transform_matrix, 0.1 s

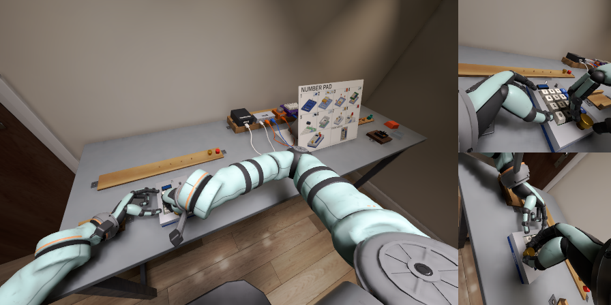R 396 -8 52, -1 -1 -100, 85 53 -1, 17, tips 14 24 104, 20 54 105, 5 54 105. L 457 46 35, -1 -87 -50, -100 1 0, 37, tips 16 -5 105, 16 -73 106, 6 -37 61. Base. Camera 173 -35 490, 63 -34 -70, -40 -91 8
right matrix: -0.527 0.850 -0.010 0.396 0.850 0.527 -0.010 -0.008 -0.003 -0.014 -1.000 0.052; gripper: 0.017; thumb: 0.014 0.024 0.104; index: 0.020 0.054 0.105; middle: 0.005 0.054 0.105
left matrix: -0.011 -1.000 -0.011 0.457 -0.496 0.015 -0.868 0.046 0.869 -0.004 -0.496 0.035; gripper: 0.037; thumb: 0.016 -0.005 0.105; index: 0.016 -0.073 0.106; middle: 0.006 -0.037 0.061
base: 0.000 0.000 0.000

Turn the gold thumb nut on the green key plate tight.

right matrix: -0.842 0.539 -0.005 0.397 0.539 0.842 -0.004 -0.009 0.002 -0.006 -1.000 0.051; gripper: 0.018; middle: 0.005 0.055 0.105
left matrix: -0.003 -1.000 -0.016 0.457 -0.501 0.016 -0.865 0.046 0.865 0.005 -0.501 0.031; thumb: 0.013 -0.005 0.105; index: 0.012 -0.073 0.105
